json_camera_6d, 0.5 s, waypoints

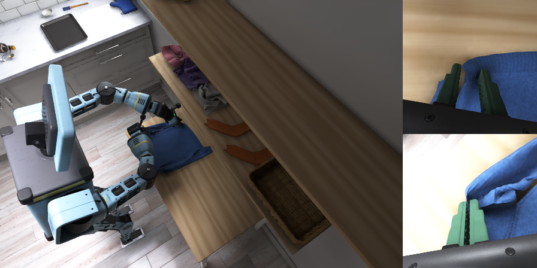R -356 -15 1635, 2 2 100, 100 3 -2, 3. L -131 -75 1657, 48 28 83, 33 82 -46, 25. Base. Camera 2236, -1 -50 -87
{"right": {"position": [-0.356, -0.015, 1.635], "rotation": [0.034, -0.999, 0.017, 0.999, 0.033, -0.021], "gripper": 0.003}, "left": {"position": [-0.131, -0.075, 1.657], "rotation": [0.811, -0.501, -0.301, 0.335, 0.820, -0.464], "gripper": 0.025}, "base": [0.000, 0.000, 0.000]}

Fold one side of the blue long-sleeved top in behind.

{"right": {"position": [-0.357, -0.015, 1.635], "rotation": [0.035, -0.998, -0.059, 0.999, 0.036, -0.018], "gripper": 0.001}, "left": {"position": [-0.129, -0.064, 1.677], "rotation": [0.834, -0.416, -0.362, 0.214, 0.849, -0.483], "gripper": 0.025}, "base": [0.000, 0.000, 0.000]}
